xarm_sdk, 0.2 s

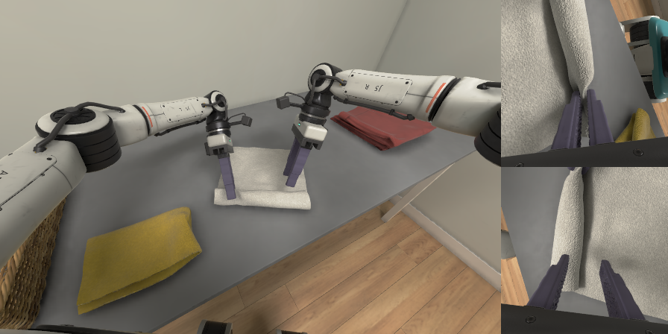R 503 -71 841, -32 19 -93, 95 6 -31, 47. L 449 92 808, -64 -25 -72, -74 -5 67, 9. Base. Head 6 46. Camera 150 8 1234, 69 7 -72, 10 -100 0
right.set_servo_cartesian([503.1, -71.1, 840.5, -161.5, -11.4, 89.9])
right.set_gripper_position(312)
left.set_servo_cartesian([448.6, 92.0, 808.0, 137.2, -8.9, -77.9])
left.set_gripper_position(61)
base.move(0.0, 0.0, 0.0)
head.move(5.6, 45.8)

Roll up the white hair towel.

right.set_servo_cartesian([503.2, -70.9, 840.5, -161.5, -11.4, 89.9])
left.set_servo_cartesian([447.2, 92.4, 804.9, 137.0, -8.6, -77.9])
left.set_gripper_position(46)
